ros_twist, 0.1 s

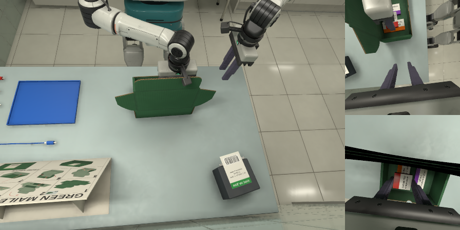R 512 59 86, 0 0 -100, 5 -100 0, 61. L 481 251 169, 0 -9 -100, -100 -4 0, 36. Base. Camera 923 -36 781, -40 11 -91, 7 99 9

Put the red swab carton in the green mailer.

right_twist: {linear: {x: -0.001, y: -0.003, z: -0.149}, angular: {x: 0.00, y: 0.00, z: 0.00}}
right_gripper: {position: 0.058}
left_twist: {linear: {x: 0.000, y: 0.000, z: 0.000}, angular: {x: 0.00, y: 0.00, z: 0.00}}
left_gripper: {position: 0.036}
cmd_vel: {linear: {x: 0.000, y: 0.000}, angular: {z: 0.00}}
